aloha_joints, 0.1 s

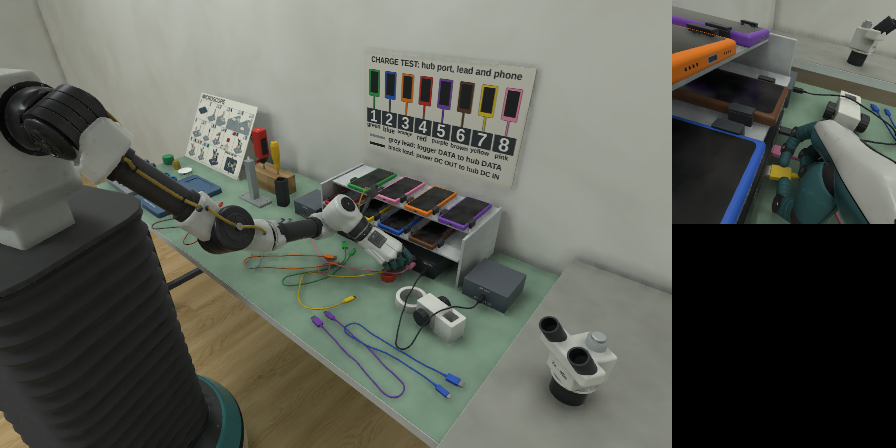R joints 23 30 47 -24 -61 124, 447 -658 771, 36 -28 -89, -42 -90 11, 4, tips 15 34 106, 23 58 109, 7 46 63, -10 43 56, -22 42 51. Torso joints 359. Base. Camera -414 -863 1442, 78 35 -52, 39 -92 -4
[0.400, 0.526, 0.815, -0.416, -1.067, 2.157, 0.04, 0.015, 0.034, 0.106, 0.023, 0.058, 0.109, 0.007, 0.046, 0.063, -0.010, 0.043, 0.056, -0.022, 0.042, 0.051, 0.359, 0.000, 0.000, 0.000]

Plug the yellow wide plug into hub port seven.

[0.457, 0.498, 0.722, -0.519, -1.062, 2.222, 0.00, 0.020, 0.051, 0.097, 0.022, 0.041, 0.097, 0.007, 0.045, 0.062, -0.011, 0.043, 0.056, -0.022, 0.042, 0.051, 0.359, 0.000, 0.000, 0.000]
